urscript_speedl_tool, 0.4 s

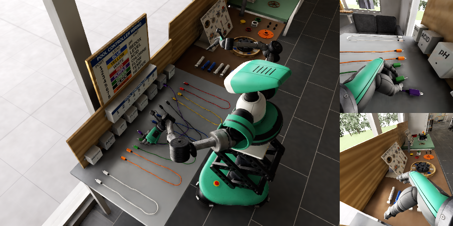R 289 1090 1437, -60 71 36, 52 0 85, 96, tips 15 -12 123, 21 106 124, 4 106 125, -13 107 122, -28 104 102. L -172 1339 823, -61 76 21, 32 0 95, 12, tips 16 -28 125, 15 -67 125, 7 -43 74, -10 -41 66, -22 -39 60. Base. Camera 1353, 0 79 61, 100 0 0

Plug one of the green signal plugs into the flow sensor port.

speedl(in_tool([0.000, 0.000, 0.000, 0.00, 0.00, 0.00]), a=5) # right
rq_move(0) # right
set_thumb([0.000, 0.000, 0.000]) # right
set_index([0.000, 0.000, 0.000]) # right
set_middle([0.000, 0.000, 0.000]) # right
set_ring([0.000, 0.000, 0.000]) # right
set_little([0.000, 0.000, 0.000]) # right
speedl(in_tool([0.004, -0.004, -0.002, 0.00, 0.00, 0.00]), a=5) # left
rq_move(252) # left
set_thumb([0.002, -0.016, 0.000]) # left
set_index([0.003, 0.019, 0.000]) # left
set_middle([0.000, 0.000, 0.000]) # left
set_ring([0.000, 0.000, 0.000]) # left
set_little([0.000, 0.000, 0.000]) # left
set_base([0.000, 0.000, 0.000])
